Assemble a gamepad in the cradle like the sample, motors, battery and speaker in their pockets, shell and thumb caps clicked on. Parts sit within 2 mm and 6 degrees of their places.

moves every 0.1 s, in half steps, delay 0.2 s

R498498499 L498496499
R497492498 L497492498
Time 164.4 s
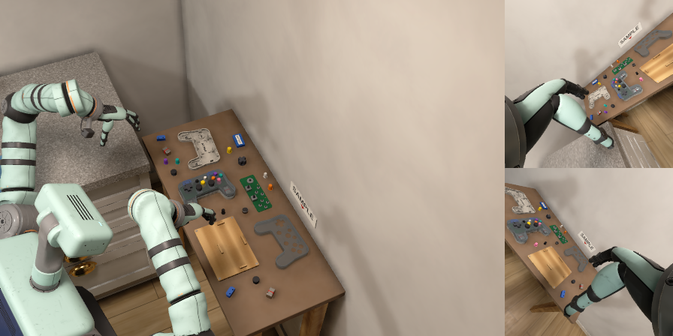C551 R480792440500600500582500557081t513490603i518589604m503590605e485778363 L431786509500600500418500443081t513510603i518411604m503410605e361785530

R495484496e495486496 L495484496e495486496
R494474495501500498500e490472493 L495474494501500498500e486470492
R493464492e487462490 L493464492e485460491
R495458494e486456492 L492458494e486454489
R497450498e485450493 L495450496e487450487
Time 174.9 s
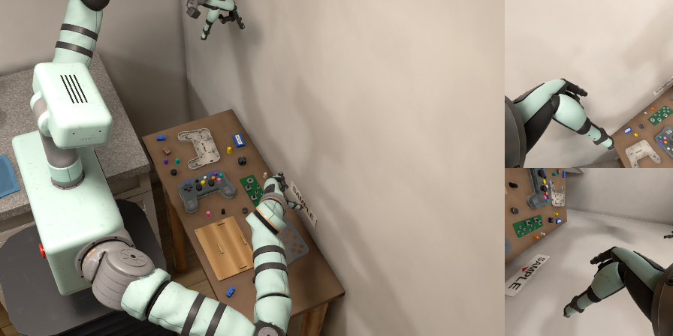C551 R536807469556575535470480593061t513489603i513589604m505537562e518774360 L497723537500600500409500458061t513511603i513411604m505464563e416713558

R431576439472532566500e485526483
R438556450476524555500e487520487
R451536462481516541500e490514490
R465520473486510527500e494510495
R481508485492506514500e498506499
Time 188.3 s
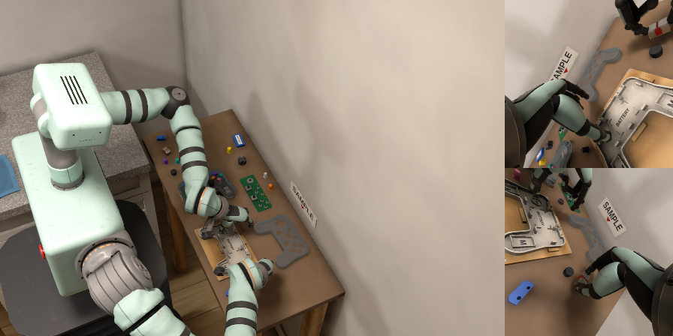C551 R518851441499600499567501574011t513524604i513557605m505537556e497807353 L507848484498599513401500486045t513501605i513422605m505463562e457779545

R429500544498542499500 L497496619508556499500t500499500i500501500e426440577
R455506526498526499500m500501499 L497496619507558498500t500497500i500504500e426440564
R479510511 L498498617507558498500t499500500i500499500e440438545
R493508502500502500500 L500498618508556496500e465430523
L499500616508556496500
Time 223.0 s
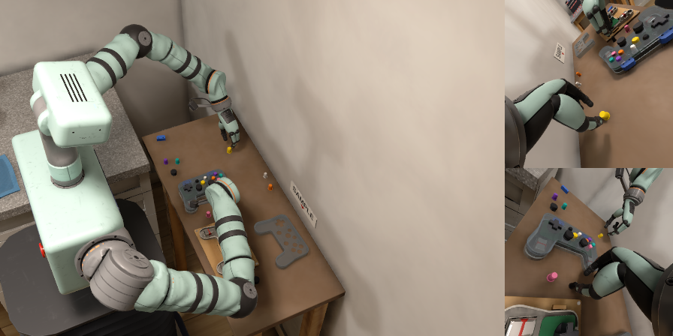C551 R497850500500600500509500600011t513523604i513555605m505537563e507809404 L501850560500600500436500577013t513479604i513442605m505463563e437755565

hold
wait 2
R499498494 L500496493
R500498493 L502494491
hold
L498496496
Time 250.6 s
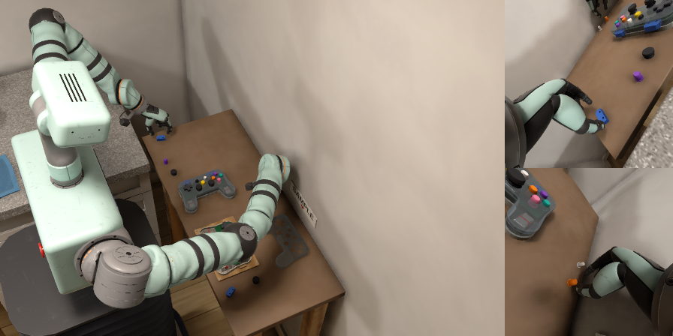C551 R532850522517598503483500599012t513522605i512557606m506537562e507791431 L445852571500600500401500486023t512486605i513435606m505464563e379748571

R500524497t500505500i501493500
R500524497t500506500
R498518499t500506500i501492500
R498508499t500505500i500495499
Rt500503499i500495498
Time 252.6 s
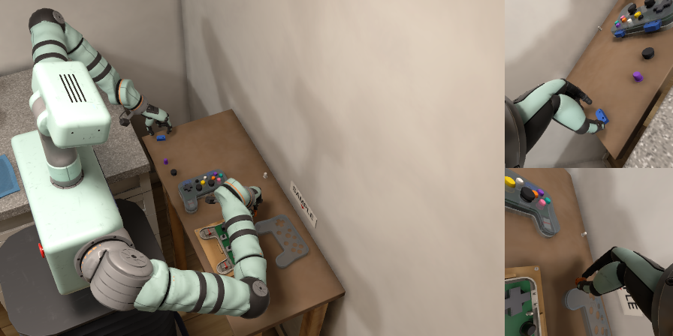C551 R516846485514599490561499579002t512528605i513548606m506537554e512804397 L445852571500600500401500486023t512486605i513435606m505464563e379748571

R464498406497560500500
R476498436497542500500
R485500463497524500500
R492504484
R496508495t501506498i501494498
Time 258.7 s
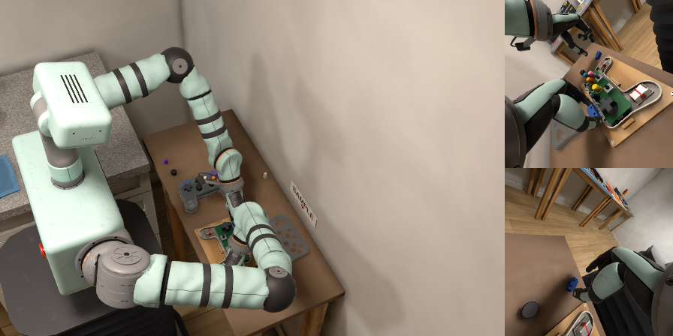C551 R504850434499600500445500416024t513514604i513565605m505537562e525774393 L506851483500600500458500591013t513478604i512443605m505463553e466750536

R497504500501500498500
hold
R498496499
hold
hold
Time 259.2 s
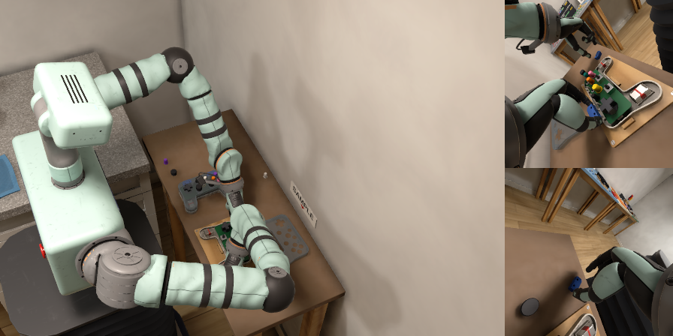C551 R504852434500600500447500415024t513514604i513565605m505537562e525775393 L506851483500600500458500591013t513478604i512443605m505463553e466750536

L497498500
L496498502
R498498503 L496498502
L496498502
hold
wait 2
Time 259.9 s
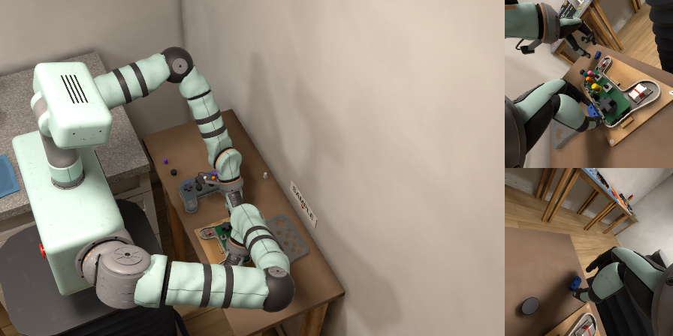C551 R504852435500600500447500415024t513514604i513565605m505537562e525775393 L506852484500600500458500591013t513478604i512443605m505463553e466750536

R497506498 L497500498500502503500
R497514498 L498502496501504506500
R497520498 L500504497
R498522499 L498508499
R498518499 L497508500
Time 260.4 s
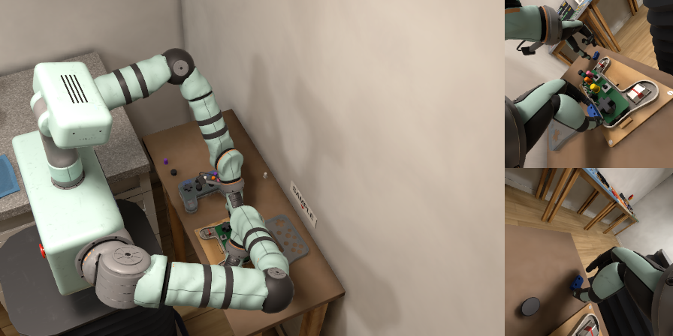C551 R503854434500600500447500415024t513514604i513565605m505537562e525776393 L506852483498600500460499592013t513478604i512443605m505463553e467750535

R497510500 L497506500
hold
hold
hold
R498500499t500506500i500495500 L497496500t500494499i501505499
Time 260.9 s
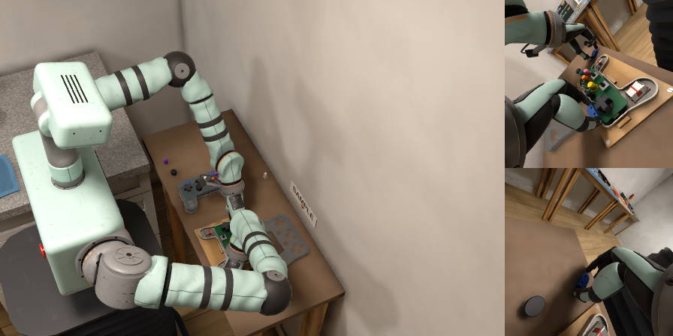C551 R503858434500600500447500415024t513514604i513565605m505537562e524780394 L506854483498600500460499592013t513478604i512443605m505463553e467752534

Ri500490500 Lt501500500i500501500
Ri500496500 Lt500501500i500499500
R497498500t500504500i500496500 L498496499t500502500i500498500
Rt500501500i500499500 Lt500502500i500498500
R498496499t500504499i500494499m500500499 L497492500t500503500i500497500
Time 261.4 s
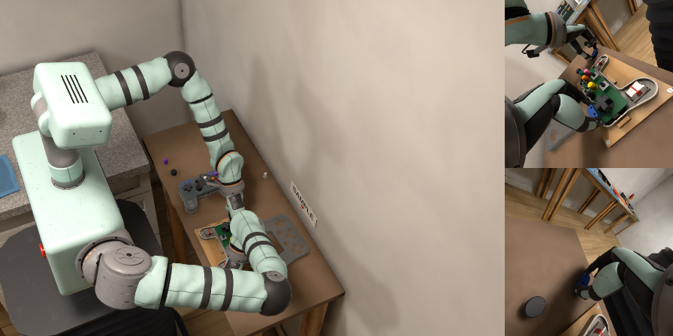C551 R503858434500600500447500415016t513520604i513559605m505537562e524780394 L506854483498600500460499592016t513480605i512441605m505463553e467751534

R498484499t501508498i501490498m500500497 L497482500t500504500m500500501
R499470502500504500500t501510497i501489497 L497470500i500498500m500501505
R501450508500516500500t501511497m500500497 L497458500m500501506
R502434517500530500500t501511498m500500497 L495456504m500501506
R506450525500552500500 L483470515m500500504
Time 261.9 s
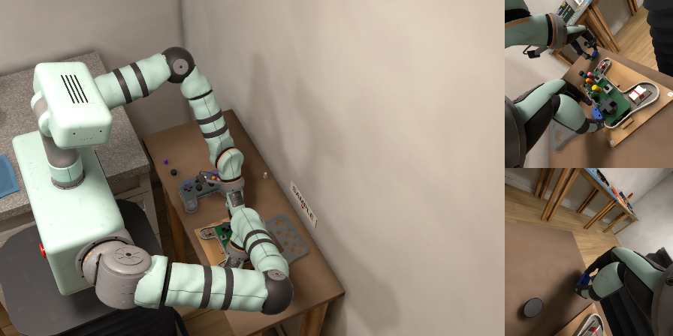C551 R504852435500600500442500418013t513521604i513557605m505537559e525776393 L506848483498600500460499592021t512484605i512438605m505464557e466746534

R510474536499572502500i502490498m500500497 L471486531t500496500i500503500m500499503
R513488543499582502500 L454496553t500495500i500505500
R514496544500586500500 L436498574t500495500i500505500
R514498544500588500500i501489497m500500498e498504476 L424498585i501503500
R513498543500588500500e498502473 L418498591500498500500t501493499i501506499m500500499
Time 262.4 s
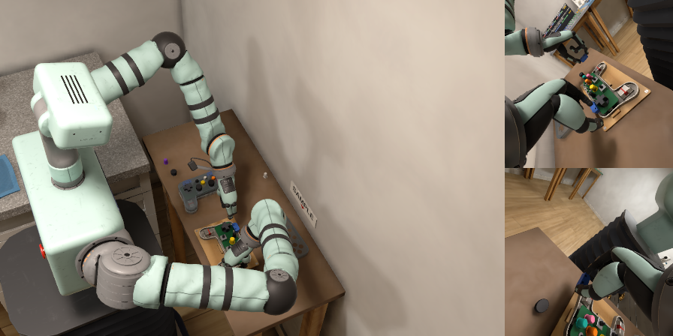C551 R507845445500600500404500471013t513521604i513557605m505537555e525772389 L496845495498600500460499591015t512480604i512441605m505463562e458741545

R513498543501590498500e496504469 L416498592t500499500i500501500m500500501
R513498543501590498500m500501499 L418498591500500500500t500496499i500505499m500500499
R514498541501588498500 L419498592500500500500t500502500i500499500m500500501e406496556
R514498541501586498500 L419500592e405498548
R511498539503582500500 L419500592500500500500
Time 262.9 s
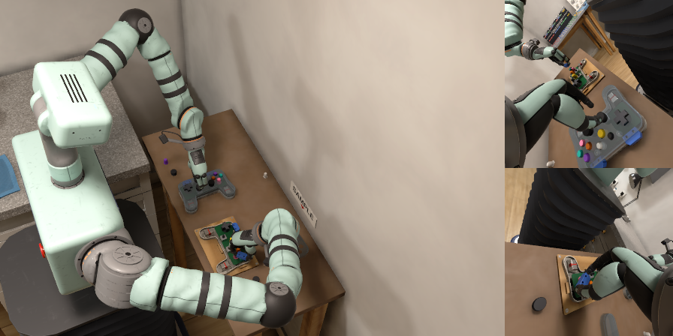C551 R511845457500600499415501553014t513521604i513557605m505538553e525772382 L474845520500600500459500591009t513476604i513446605m506463562e434740564

R510500533503572500500 L421498590e404502530
R506514522501550498500 L425504584e399514526
R502524514501530498500 L437512572e413522519
R500524507501514498500 L455518551e446528511
R498522499 L472520529e472522506
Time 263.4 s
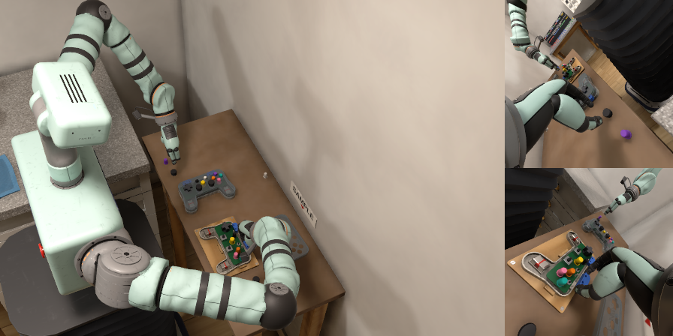C551 R514848465500600499457501590014t513521604i513557605m505538553e525769381 L454846543500600499458501591012t513478604i513444605m506463563e407742572

R501510496 L489514511e489518504
L497508500
L500500497500498500500
R497500498
R497498498
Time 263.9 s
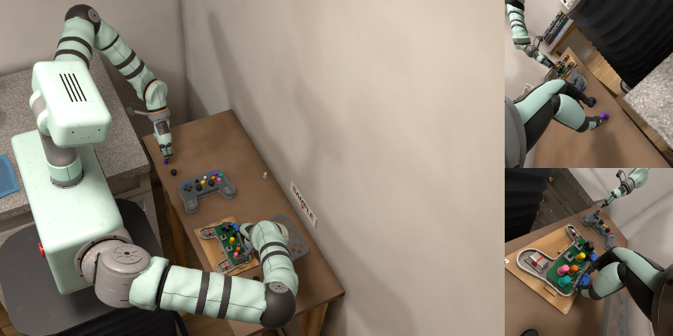C551 R514852465500600499458501591014t513521604i513557605m505538553e525771382 L451850547500600499458500591012t513478604i513444605m506463563e402747573

hold
hold
hold
L500496497
R500498497 L501496496
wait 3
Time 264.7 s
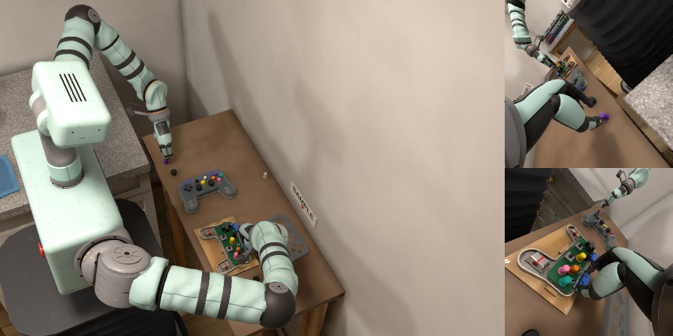C551 R514852465500600499458501591014t513521604i513557605m505538553e525771382 L451850547500600499458500591012t513478604i513444605m506463563e403747573

R498498499502502501500 L498504499
R498502499t500510497 L498514499
R498506499 L498520499501500498500e503522502
R498508499 L500522500e502526504
R500506497 L497518500e503520502
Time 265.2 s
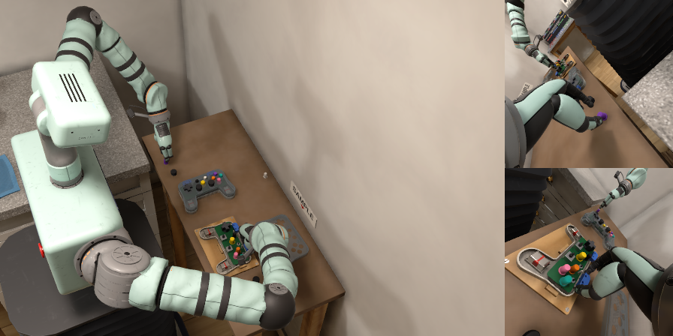C551 R514852465500600500459500591014t513521604i513557605m505538553e525772382 L451853547500600499458500591012t513478604i513444605m506463563e403748574

R498502499 L498508499e506510502
Le504508501
L500498497
hold
R500498497
Rt500508498i501492498 Lt500498500i500501500
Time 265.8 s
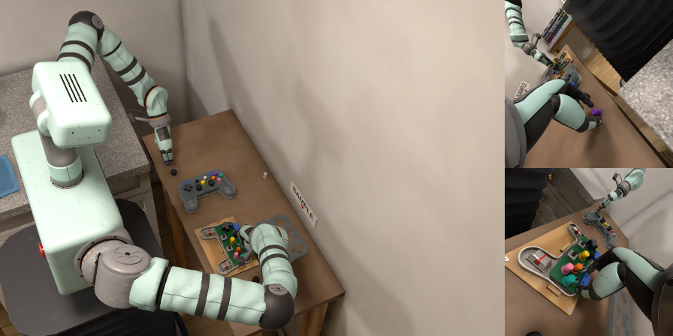C551 R514854465500600500459500591014t512521604i513557605m505538553e524773382 L451857547500600500458500591012t513478604i513444605m506463563e404752574

Rt500503500i500497500 L498498499t500496500i500503500
R497496498t500499500i500501500 L498500499
Rt500499500i500501500 L498500499502502501500t500496500i500503500
R500496497t500498500i500502500 Lt500497500i500503500
R500496497t500498500i500502500 L500496497500500500500t500497500i500503500
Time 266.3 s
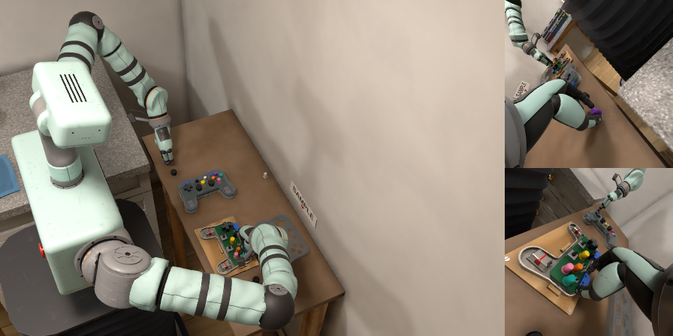C551 R514854465500600500459500591016t512519604i513558605m505538553e524773382 L451857547500600500458500591007t513474604i513447605m506463563e404752574

R498492499t500497500i500503500 L500494497t500497500i500503500
R498482499i500503500m500500501 L497484498t499497500i500504500
R498470499m500499505 L497470498t499500500i500501500
R498462496t501499500m500498506 L501446496t500497499i500503499m500500499e472470496
R501460496500502500500i500501500m500499506e504468495 L505430491t501493498i501506498m500500497e462470496
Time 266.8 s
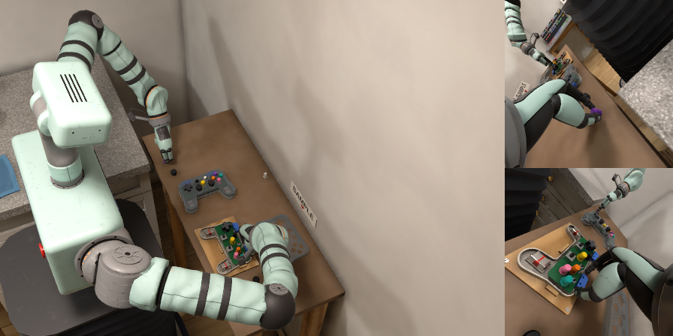C551 R514851465500600500459500591021t512517604i512562605m505537555e525771381 L451854547500600500458500591003t512472604i513450606m506463563e403750574

R515472491500514500500m500500505 L514444475e482480497
R533488483500528500500t500497500i500502500 L530466455t501493498i501506498m500500497e518490499
R556500470500548500500t500492500i500508500 L550488428i501507498m500500497e558500500
R578498461500564500500t500487500i500513500 L569494404e593500494
R589498457500574500500t500483500i500516500 L576498392m500500497e617500482
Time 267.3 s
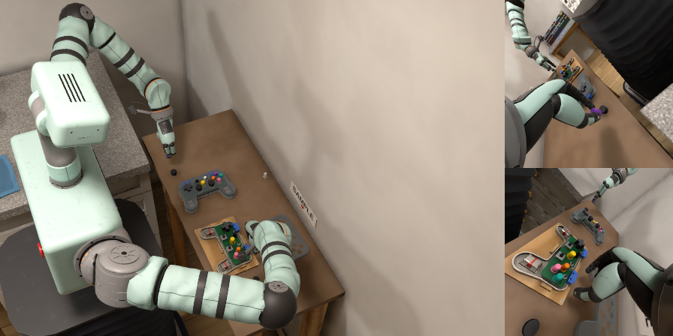C551 R521846461500600500480500598025t512513604i512565606m505536562e525763378 L457843538500600500458500591001t513471604i513450605m506463559e404745573

R590498455500576500500t500484500i500514499 L577498387
R582496459501568498500 L577496387
R567496466501558498500 L577496387m500500498
R540496478498538499500 L577496387
R519496489498520499500 L575498389
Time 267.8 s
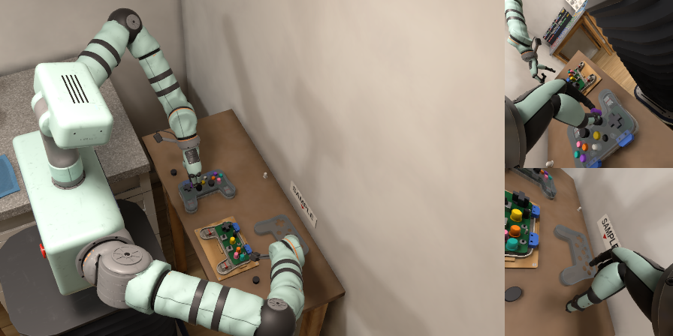C551 R544846451499600500542500591054t512494604i512584605m505537562e522764368 L479843508499600500459499591001t513471604i513451605m506463556e438743562

R507498498 L577498390
R500498500 L577498390
L577498390
L574496393
L562496409
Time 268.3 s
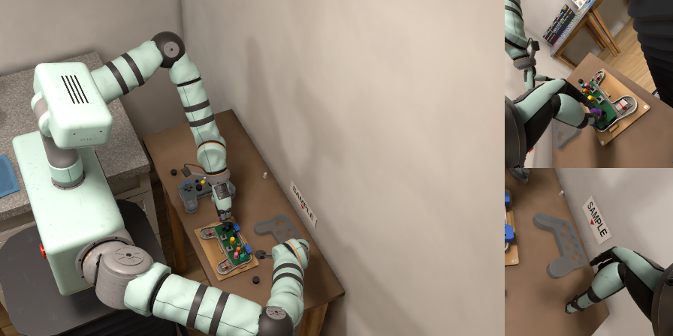C551 R547846450499600500550501587054t512493604i512584605m505537562e522766367 L501843478499600500459499591001t513471604i513451605m506463554e465743537

L549498429
L529510459
L512522484
L502524497
L499520502
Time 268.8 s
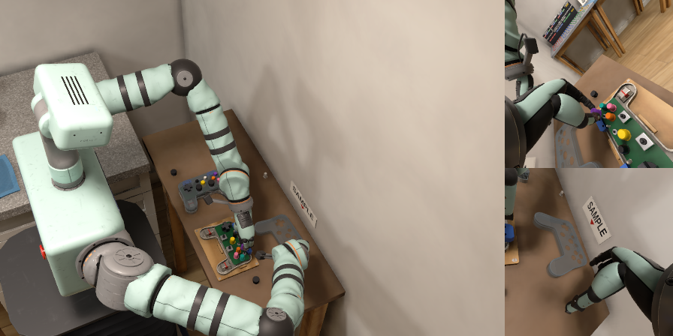C551 R547846449500600500550500587054t512493604i512584605m505537562e522766367 L512846462499600500459499591001t513471604i513451605m506463554e472748521

L497510500
hold
hold
hold
hold
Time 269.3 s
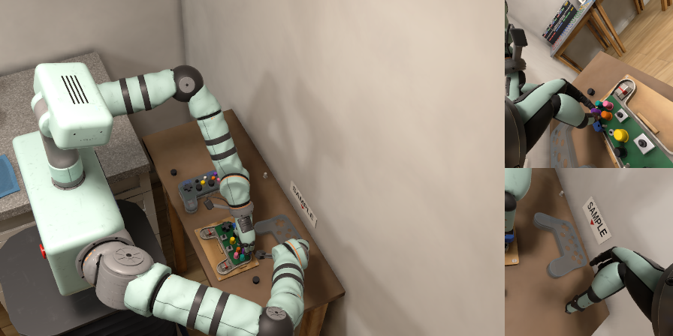C551 R547846450500600500550500587054t512493604i512584605m505537562e522766367 L512849462500600500458500591001t513471604i513451605m506463554e473751521

hold
R498496503 L496498505
R495496504
L498496503
hold
hold
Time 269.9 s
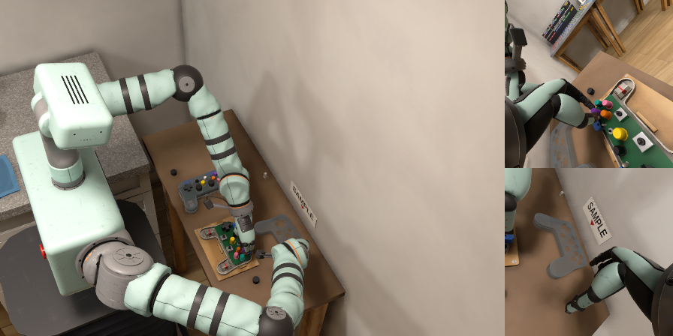C551 R547846450500600500550500587054t512493604i512584605m505537562e522766367 L512849462500600500458500591001t513471604i513451605m506463554e473751521

hold
L497498500
L497500500499500502500
L497504500
L497504500
L497504500
L497504500
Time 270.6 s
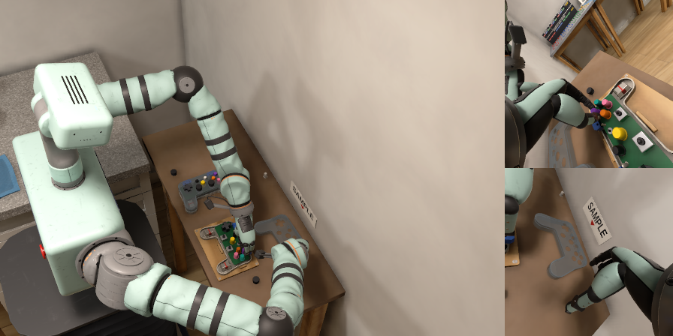C551 R547846450500600500550500587054t512493604i512584605m505537562e522766367 L512850462499600500458500591001t513471604i513451605m506463554e473753522

hold
hold
hold
hold
hold
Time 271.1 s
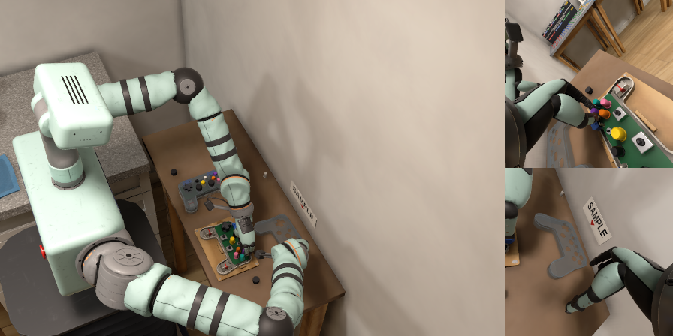C551 R547846450500600500550500587054t512493604i512584605m505537562e522766367 L512851462499600500458500591001t513471604i513451605m506463554e473753522

hold
Lt501497499i501503499
L497496500t499500500i500501500
Lt500501500i500499500
Lt500502500i500498500
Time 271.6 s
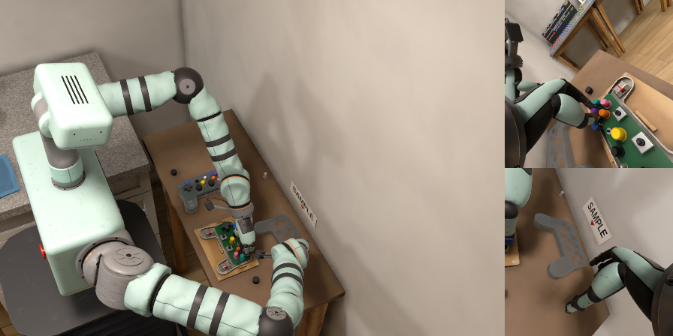C551 R547846450500600500550500587054t512493604i512584605m505537562e522766367 L512851462499600500458500591002t513471604i513450605m506463554e473753522

L496496502t500502500i499498500
L496494502t500503500i499497500
L497486500m500500502
L497478500t500502500i500498500m500499503
L497476500i500498500m500500504
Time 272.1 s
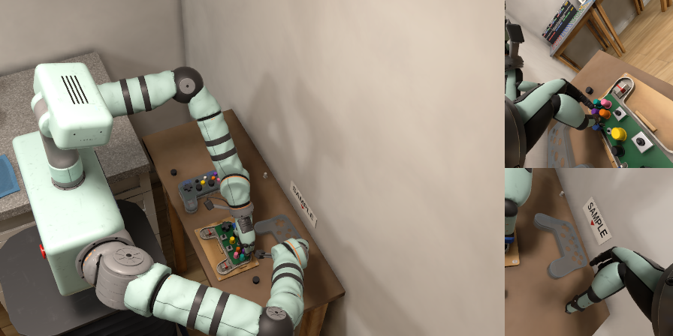C551 R547846450500600500550500587054t512493604i512584605m505537562e522766367 L512850462499600500458500591007t512475604i513447605m506463555e473752522

L498476506500500497500t500501500
L503484522501500496500
L507492543502500494500t500501500m499500502
L513496575505500491500
L519498600507500488500m500500502
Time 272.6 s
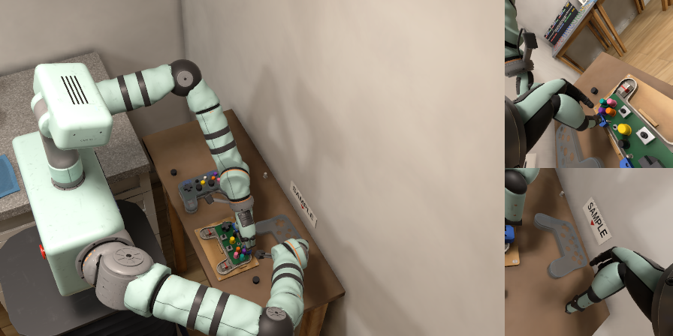C551 R547846450500600500550500587054t512493604i512584605m505537562e522766367 L513846467502600500458500591010t512476604i513445605m506463559e471749525

L521498614507500485500m500500502e461518576
L523498618507500485500e455526579
L523498621508500483500
R497498500 L521500620508500483500m500500501
L523498618508500486500
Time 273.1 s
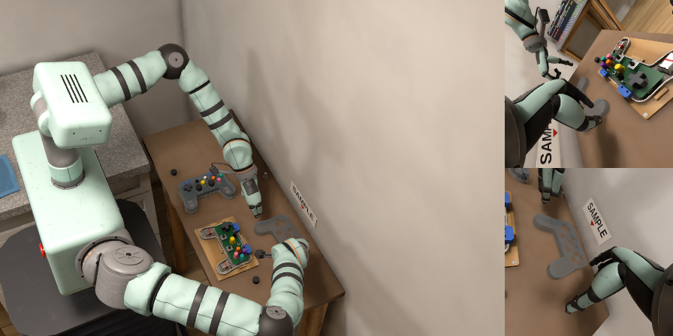C551 R547846450500600500550500587054t512493604i512584605m505537562e522765367 L520846498516599507458501591010t512476604i513445605m505463561e460753545

L523498618508498486500
L521500610507498485500
L518504597507500485500
L513512568506500489500
L506518538
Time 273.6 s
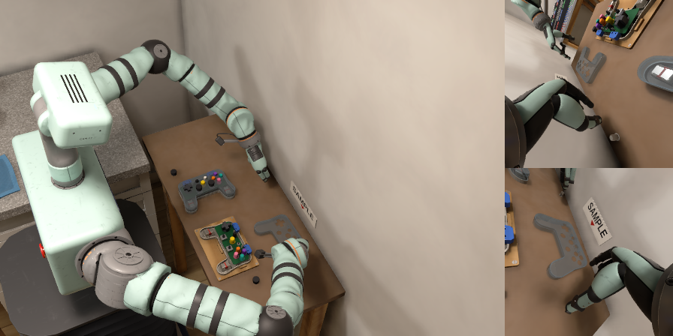C551 R547846450500600500550500587054t512493604i512584605m505537562e522765367 L527847529529595513458500591010t512476604i513445605m505463562e448763557

L502514514502500497500
L500506503
hold
hold
hold
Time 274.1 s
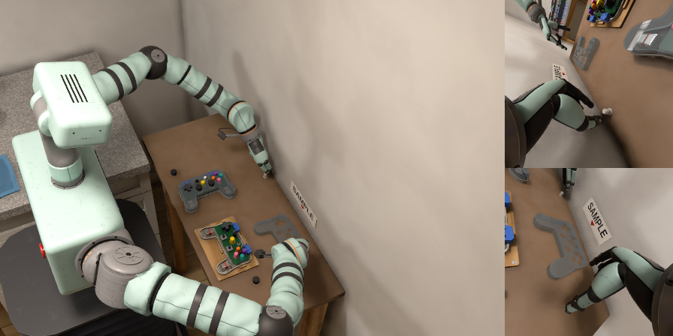C551 R547846450500600500550500587054t512493604i512584605m505537562e522765367 L528850534531594515458500591010t512476604i513445605m505463562e447767558

hold
hold
L498496496
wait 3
L497512500
L499528502t500498500i500503500
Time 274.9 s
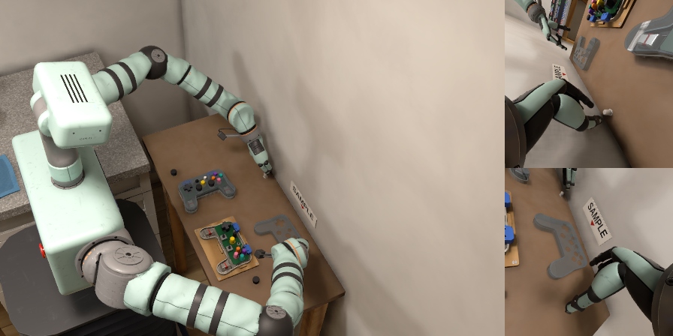C551 R547846450500600500550500587054t512493604i512584605m505537562e522765367 L528850534531594515458500591010t512476604i513445605m505463562e447767558

L499528502500498500500t500496500i500505500
L498522499i500505500
L497512498t500496500i500506500
L496504499t500496500i501506500
Li501506500
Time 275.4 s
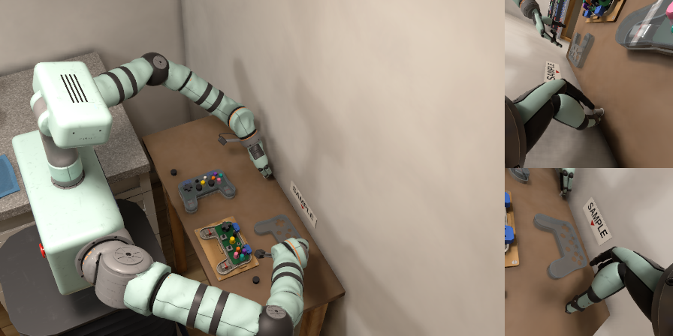C551 R547846450500600500550500587054t512493604i512584605m505537562e522765367 L529857534531594515457500590004t512473604i513449606m505463562e448773556

L498498499t500499500i500503499
Lt501495498i501506497m500500499
L498496499t501494498i501506497m500500497
L497484500t501492498i501507498
L497470500m500500497
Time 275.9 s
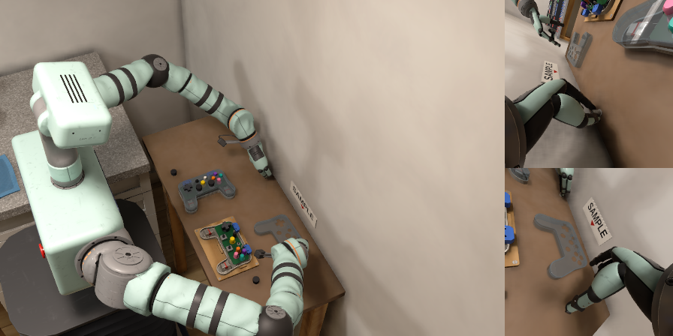C551 R547846450500600500550500587054t512493604i512584605m505537562e522765367 L529857534531594515457500590001t512472604i513453605m505463562e448773556

L497452498m500500497
L496442495500502500500
L491458483500510500500
L487480465500518500500m500500497
L480492441500528500500
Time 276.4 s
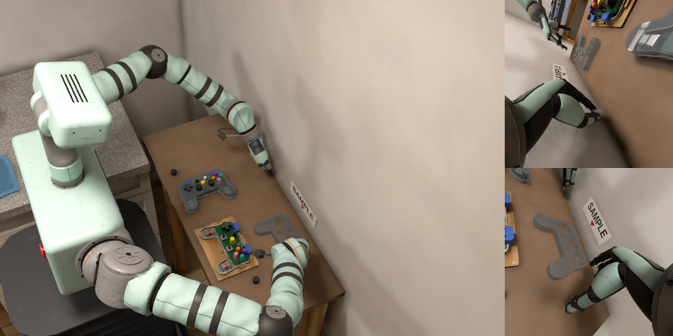C551 R547846450500600500550500587054t512493604i512584605m505537562e522765367 L528848534531594515458500591000t512471604i513453606m505463557e447765558

L471496420499538502500
L468496407499544502500
L468498404500546500500
L466498403500546500500
L466496403499546502500
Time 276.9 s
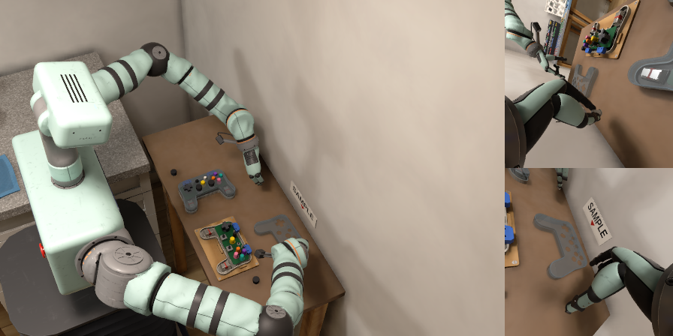C551 R547846450500600500550500587054t512493604i512584605m505537562e522765367 L522846513534594504490499600000t512471604i513453606m505463555e451764555

L466496403499546502500
L468498404498546499500
L469498406498546499500
L470496408500544500500
L473496424500536500500
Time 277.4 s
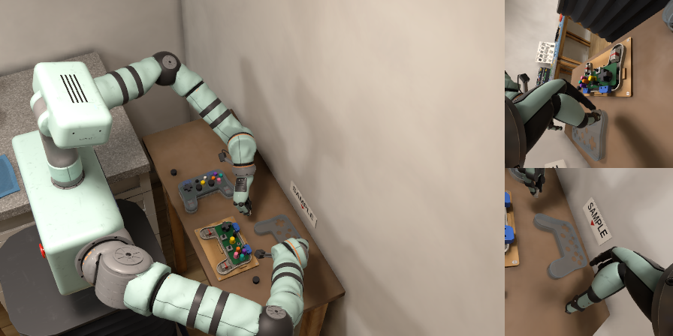C551 R547846450500600500550500587054t512493604i512584605m505537562e522765367 L513846486533594489534500594000t512471604i513453606m505463555e460765545

L478498443500528500500
L487500467499516502500
L494504488499506502500
L497510498
L496514502
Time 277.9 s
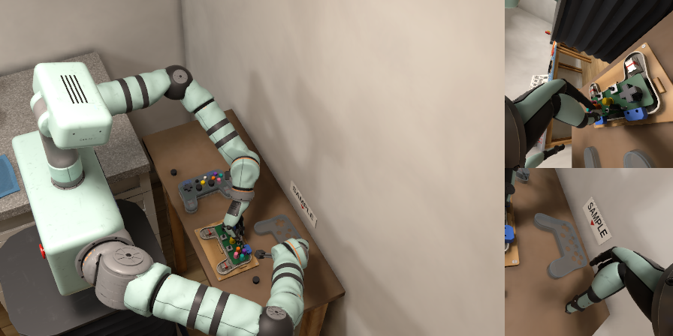C551 R547846450500600500550500587054t512493604i512584605m505537562e522765367 L509846470528594481557500582000t512471604i513453606m505463555e465766537

L496508502
hold
L497498500
hold
hold
hold
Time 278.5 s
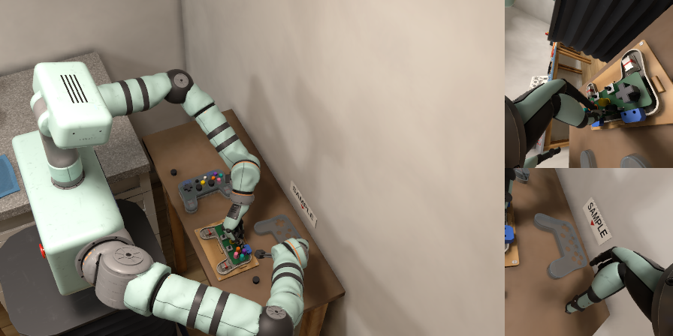C551 R547846450500600500550500587054t512493604i512584605m505537562e522765367 L508849470528594480557500582000t512471604i513453606m505463555e465769537

hold
L498498503
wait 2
L497496500
hold
L496498499
L494498498
L494498498
L496498499
